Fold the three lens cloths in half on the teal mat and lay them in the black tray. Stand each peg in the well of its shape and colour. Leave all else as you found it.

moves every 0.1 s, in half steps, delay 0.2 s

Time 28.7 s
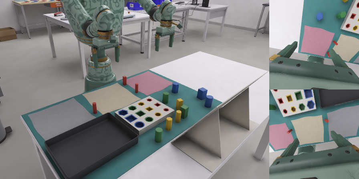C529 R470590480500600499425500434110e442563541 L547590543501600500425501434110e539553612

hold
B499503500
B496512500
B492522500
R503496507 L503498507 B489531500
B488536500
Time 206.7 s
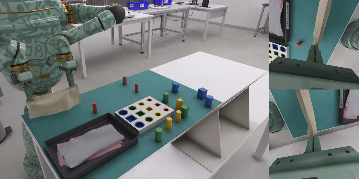C529 R389617441511599487565483426002e328595414 L426617474512598487435517574002e480537511

R506524493 L505526496
R509526490501500502500 L509528490503500501500
R511526486503500501500 L513526485503500503500
R516522482503500503500 L516522482504500505500
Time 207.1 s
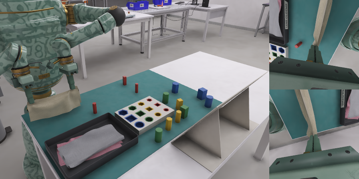C529 R390620440511599487565483426002e327598417 L427621473512598487435517574002e480540511

R517520479503500503500 L518518481504500505500
R519516479504500505500 L519516479504500505500
R519516479504500505500 L519518479504500505500
R519518479504500505500 L519518479504500505500
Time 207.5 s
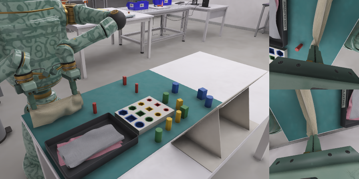C529 R393626436509599490566487426002e327602421 L430626469509599490434513574002e481545512

R517520479506500504500 L519518479506500504500
R517520479506500504500 L517518479507500506500
R517520479506500504500 L517520479505500507500
R518520481505500507500 L518522481505500507500
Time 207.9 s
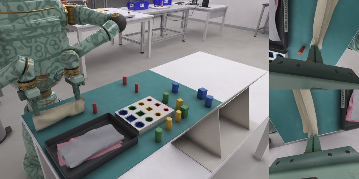C529 R398630432505600495566493425002e329603422 L434630464505600495434507575002e481548512

R518520481505500507500 L518522481506500504500
R515522480506500504500 L516522482506500504500
R514524483506500504500e519512518 L516522482505500507500
R514524483507500506500e524512520 L516522482505500507500
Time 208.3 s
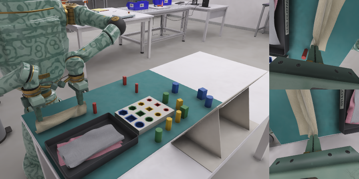C529 R402635427500600500566500425002e334604425 L439635460501600500434500575002e480553511

R516522482505500507500e525508517 L514524483507500506500
R514524483505500507500e525506517 L514524483507500506500
R513526485507500506500e525506517 L512526484507500506500
R512524488506500504500 L511524486504500505500
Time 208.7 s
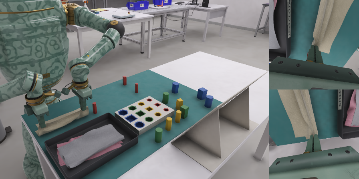C529 R405640423496600505566506425002e338606428 L442640456496600505434494575002e478557510

R510522489504500505500 L510522489504500505500
R509516490 L509516492503500503500
R506510493501500502500 L506510493503500501500
R501504497
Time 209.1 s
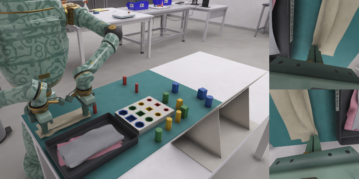C529 R408645420492599509566513426002e343607430 L444645453492599509435488575002e476562508

hold
R498500501500500500500 L501500502500500500500
hold
hold
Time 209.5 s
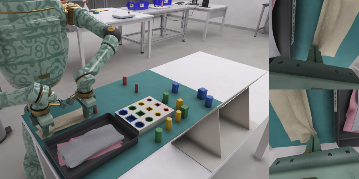C529 R408646419491599510566513426002e344607431 L445647452491599511435486574002e475563507

R501498497500500500510 L501498497500500500506
R505498496499500498517 L505498496497500499517
R509500492497500497500 L508500492497500497500
R510500489495500498510 L510500489496500495510
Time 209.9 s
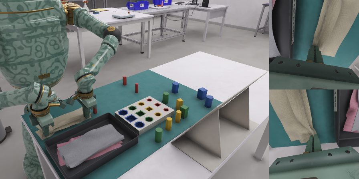C529 R408647419491599510566514426012e345607431 L445647452491599511435486574006e475563507

R512498488494500496500e510506513 L510498487496500495500
R511498486495500493509e510508518 L511498486494500496509
R510498489495500493500 L510496489493500494500
R507494490494500496500 L509494492
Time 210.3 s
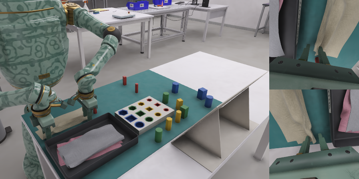C529 R411646417493600507566510426029e346607432 L447647450494599508434490575029e474563507

R503490497495500498500 L504490494496500495500
R500484500497500497500 L499484498
R497482503497500497500 L495482504497500497500
R494482507 L494482507
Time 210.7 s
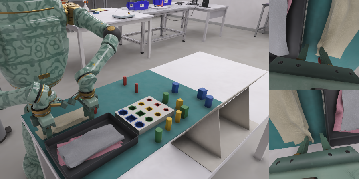C529 R413645415496600504566505425038e347608434 L449646447497600504434495575038e475562507

R492486508499500498500 L495486509497500499500
R494486507499500498500 L494486507
R496490506 L493490505499500498500
R497494503 L497492503
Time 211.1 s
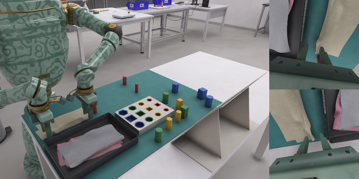C529 R412642416498600502566503425038e345607433 L449642448498600502434497575038e476559508

hold
R498498501
hold
hold
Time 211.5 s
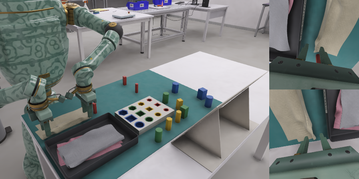C529 R411641417499600502566502425038e344607432 L448641449499600502434498575038e477558508

R502502505499500498516 L498502501500500500508
R507508510497500499517 L498506501
R504518509 L498516501
R502524504 L498524501
R501522502 L498522501497500499500
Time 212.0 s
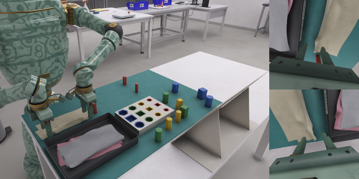C529 R412641418499600501566501425055e345608433 L448642449499600502434498575046e477559508

R500518500 L500516500
R498512501 L501512502
R498510501 L500510500500500500500
R500512500 L498514501
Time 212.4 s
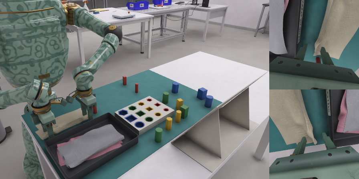C529 R412646418499600501566501425055e345610437 L448646449499600501434499575046e476562508

R500516500 L498518501
R498514501 L500516500
R498508501 L500508500
L500506500
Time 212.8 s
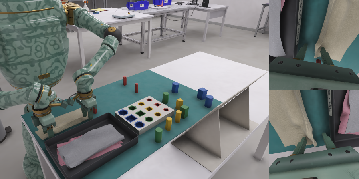C529 R412649418499600501566501425055e345611439 L448649449499600501434499575046e475564508

hold
hold
hold
R502506499500500500496 L502506499500500500496
R501506497500500500491 L502506499500500500492
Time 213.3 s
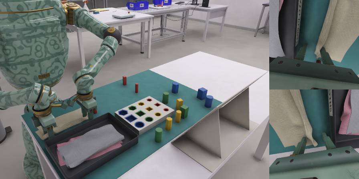C529 R412649418499600501566501425054e345611439 L448650449499600501434498575046e475564508

R503506497 L503506497
R504506494499500498495 L505506496497500499496
R503506492 L507506495
R503506492499500498494 L507506495499500498495
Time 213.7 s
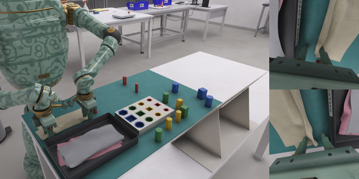C529 R412649418498600502566502425042e346611439 L447650449499600502434498575036e474565508

R506506493
R506506493497500499495 L505506496497500499495
R504506494 L507506495
R504506494499500498493 L507506497499500498496
